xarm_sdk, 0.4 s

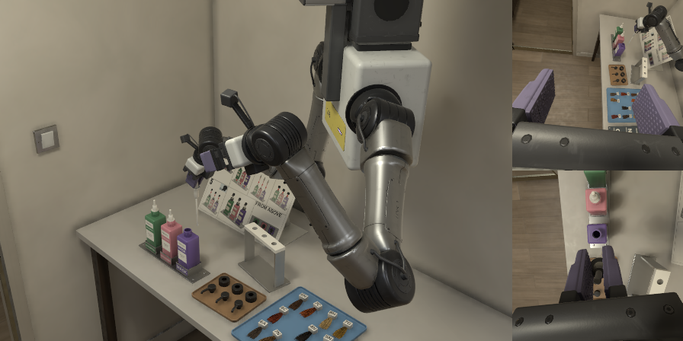R 450 -320 359, 31 -31 -90, -70 -71 1, 15. L 389 354 779, 43 -75 -51, -86 -51 3, 94. Base. Camera 480 1437 1313, -12 -88 -46, -99 12 1
right.set_servo_cartesian([449.6, -320.4, 359.1, 179.6, -25.9, -44.3])
right.set_gripper_position(135)
left.set_servo_cartesian([389.4, 353.8, 779.2, 176.3, -59.4, -56.0])
left.set_gripper_position(850)
base.move(0.0, 0.0, 0.0)

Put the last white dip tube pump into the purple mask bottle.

right.set_servo_cartesian([484.1, -332.7, 348.3, 179.7, -25.7, -38.0])
right.set_gripper_position(118)
left.set_servo_cartesian([389.2, 353.8, 779.1, 176.3, -59.4, -55.9])
